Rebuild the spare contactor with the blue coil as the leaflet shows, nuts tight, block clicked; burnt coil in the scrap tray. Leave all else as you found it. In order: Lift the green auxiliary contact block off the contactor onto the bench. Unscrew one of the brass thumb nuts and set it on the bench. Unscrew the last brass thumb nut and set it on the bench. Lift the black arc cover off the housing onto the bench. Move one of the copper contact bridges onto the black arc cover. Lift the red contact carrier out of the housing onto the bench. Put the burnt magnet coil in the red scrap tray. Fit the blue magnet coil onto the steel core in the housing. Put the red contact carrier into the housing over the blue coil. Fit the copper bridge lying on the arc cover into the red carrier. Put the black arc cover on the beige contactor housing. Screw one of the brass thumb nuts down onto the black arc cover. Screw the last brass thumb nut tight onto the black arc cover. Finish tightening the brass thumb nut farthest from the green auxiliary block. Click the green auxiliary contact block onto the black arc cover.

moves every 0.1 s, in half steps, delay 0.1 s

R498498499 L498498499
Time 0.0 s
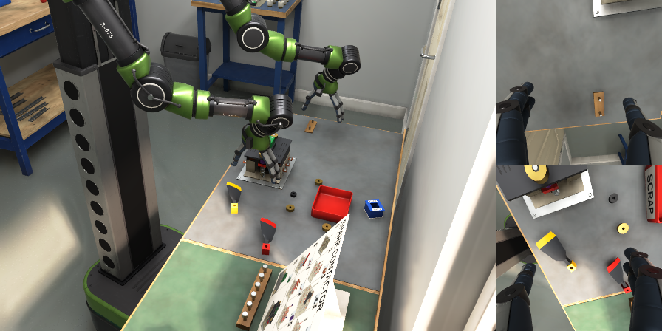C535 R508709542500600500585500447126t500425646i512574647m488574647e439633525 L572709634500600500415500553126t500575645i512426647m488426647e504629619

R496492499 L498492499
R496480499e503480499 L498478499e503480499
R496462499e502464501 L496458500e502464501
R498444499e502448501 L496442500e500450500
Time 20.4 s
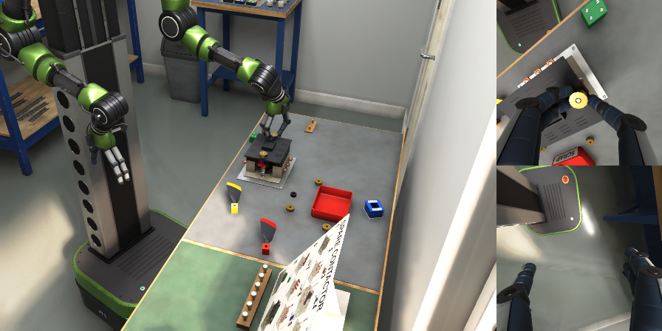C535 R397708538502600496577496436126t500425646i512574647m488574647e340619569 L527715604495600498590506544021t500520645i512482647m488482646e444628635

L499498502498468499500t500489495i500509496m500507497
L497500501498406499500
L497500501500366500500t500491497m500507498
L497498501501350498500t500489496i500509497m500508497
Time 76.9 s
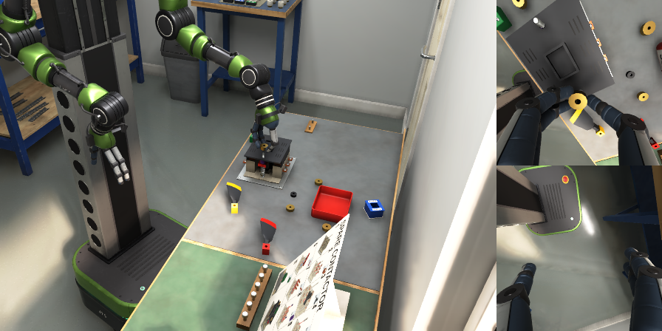C535 R397708538502600496577496436126t500425646i512574647m488574647e340619569 L517708577497600504560505420018t500518645i512483646m488483646e441628637

L534484637500512500500t500490497i500507498m500509497
L539508656500512500500t500489496i500508498m500510497
L540524661500514500500
L540538659500514500500
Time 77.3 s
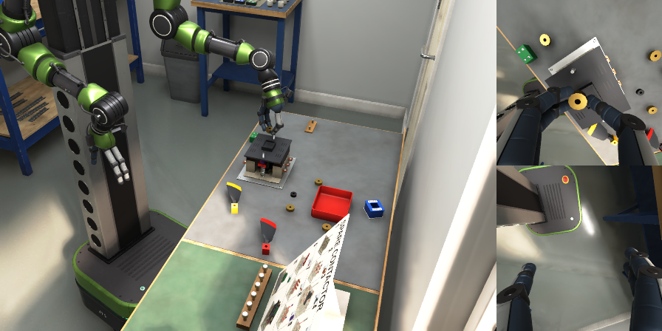C535 R397708538502600496577496436126t500425646i512574647m488574647e340619569 L524706602497600504554505416018t500518645i512484646m488483646e436628638

L541550657500514500500
L539566652503512499500
L537578645503512499500
L532592625503510499500
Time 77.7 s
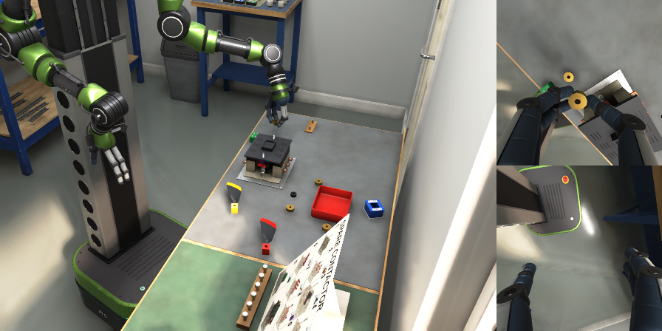C535 R397708538502600496577496436126t500425646i512574647m488574647e340619569 L530714625498600503548504412018t500518645i512484646m488483646e440628637

L526598602502508501500
L516592566502506501500
L509578538
L503556516
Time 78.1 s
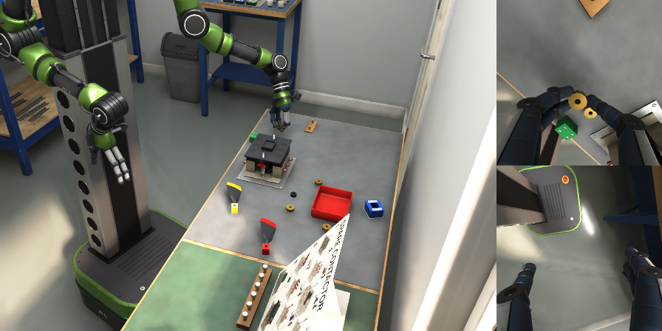C535 R397708538502600496577496436126t500425646i512574647m488574647e340619569 L535732642498600504543504410018t500518645i512484646m488483646e459627641

L499540504t500492498i500506498m500508498
L497522501t500497499i500502499m500503499
Lt500501500i500499500m500499500
L498502499t500502500i500498500m500498500
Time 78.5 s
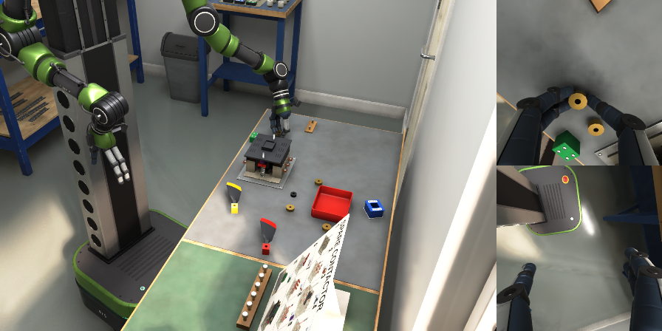C535 R397708538502600496577496436126t500425646i512574647m488574647e340619569 L535738643498600504543505410019t500519645i512483647m488482646e463626642

Lt500503500i500497500m500497500
Lt500503500i500496500m500496500
Li500496500
Lt500502500i500496500
Li500498500
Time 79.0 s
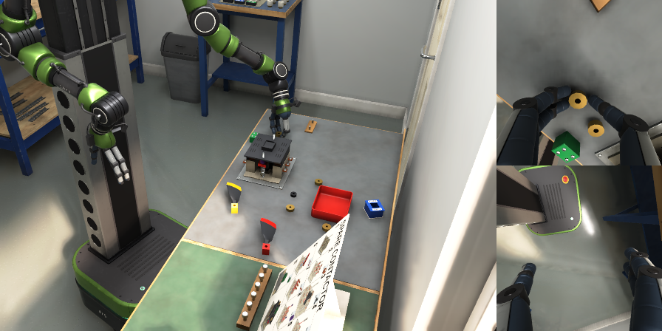C535 R397708538502600496577496436126t500425646i512574647m488574647e340619569 L535738643498600504543505410029t500523645i512477647m488477647e464625642

Lt500501500m500499500
Lt500501500
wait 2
L500482500
L498462499500506500500t500505500i500495500m500496500
L495446490500530500500t500511500i500489500m500489500
L491440479500560500500m500490500
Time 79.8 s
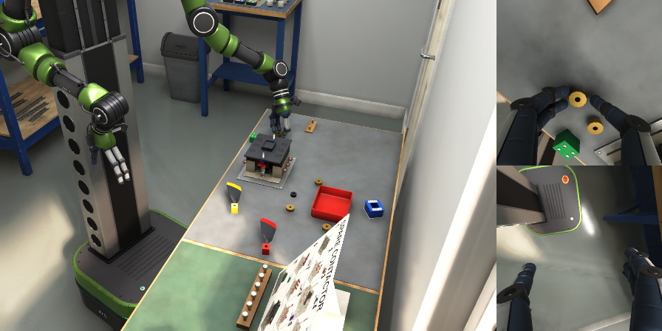C535 R397708538502600496577496436126t500425646i512574647m488574647e340619569 L535734643498600504541505409035t500527645i512475647m488475647e460626641

L491442469500594500500
L488446459500618500500
L489450455500630500500
L488454453500636500500
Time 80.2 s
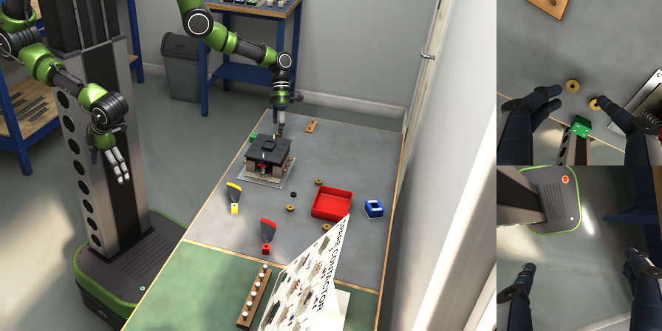C535 R397708538502600496577496436126t500425646i512574647m488574647e340619569 L534726638501600505498505400051t500535645i512466647m488466647e460626640

L488458453500638500500
L485462454500640500500
L485464454501638498500
L484466453503638499500
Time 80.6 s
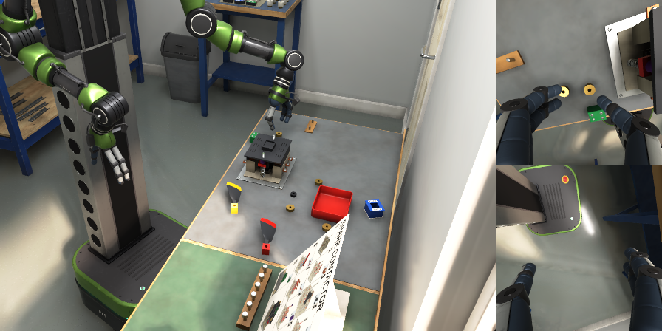C535 R397708538502600496577496436126t500425646i512574647m488574647e340619569 L532718630506600503426506433052t500535645i512466647m488466647e463626638

L486466452503638497500
L486468452504638500500
L485468454504638500500
L485470454506638502500
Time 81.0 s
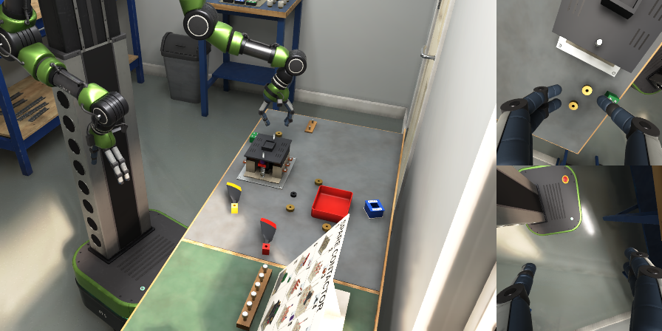C535 R397708538502600496577496436126t500425646i512574647m488574647e340619569 L529712621508600499402508518052t500535645i512466647m488466647e462626633

L487472455505638504500
L488472453505638504500
L487474455505638504500
L485476454505638504500
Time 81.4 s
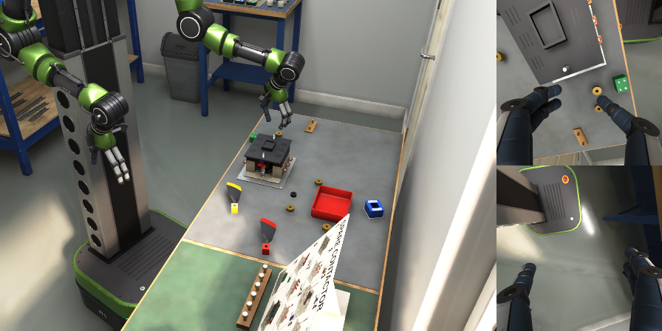C535 R397708538502600496577496436126t500425646i512574647m488574647e340619569 L528708614505600496438506578052t500535645i512466647m488466647e458627631

L487476455504638501500
L485478454504638501500
L485478456502638501500
L487480456502640501500
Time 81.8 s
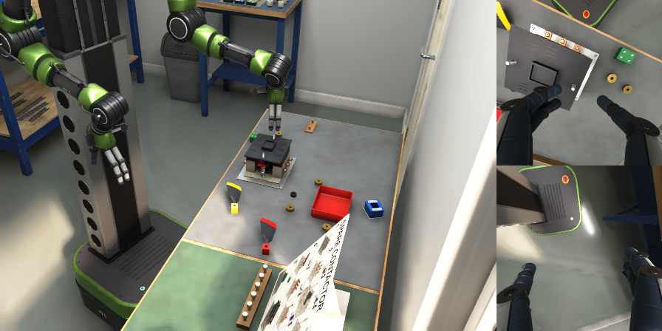C535 R397708538502600496577496436126t500425646i512574647m488574647e340619569 L526704606500600496514504599052t500535645i512466647m488466647e450628632

L487482456502640501500
L487484455501638498500
L487486455501638498500
L487490455498636499500
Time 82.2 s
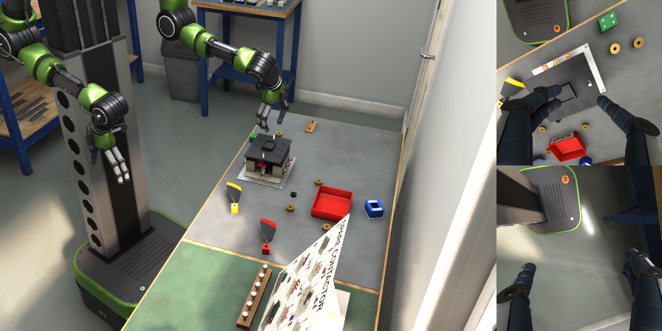C535 R397708538502600496577496436126t500425646i512574647m488574647e340619569 L524701598497600499582503557052t500535645i512466647m488466647e441628637

L490498460498624499500
L492506465498606499500
L494514476499574497500
L497520486499544497500
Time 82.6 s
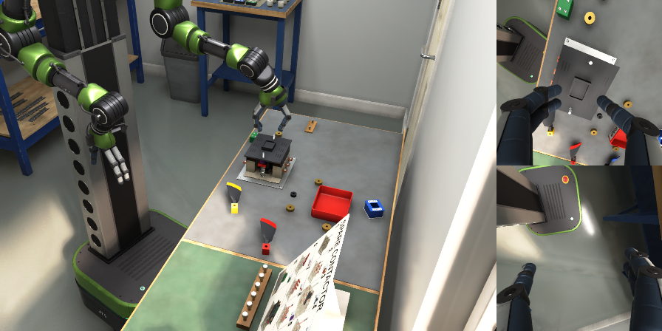C535 R397708538502600496577496436126t500425646i512574647m488574647e340619569 L521701590497600501598503480052t500535645i512466647m488466647e436628641

L498518495
L498514499
L500506500500502500500
L499502502
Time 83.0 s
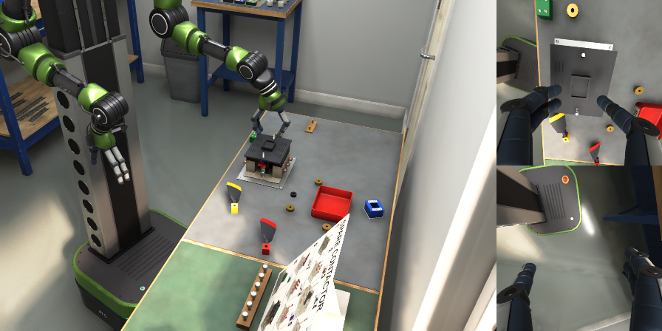C535 R397708538502600496577496436126t500425646i512574647m488574647e340619569 L521704589498600501595502468052t500535645i512466647m488466647e436628641

hold
hold
hold
L498516499497500501500
L498532499
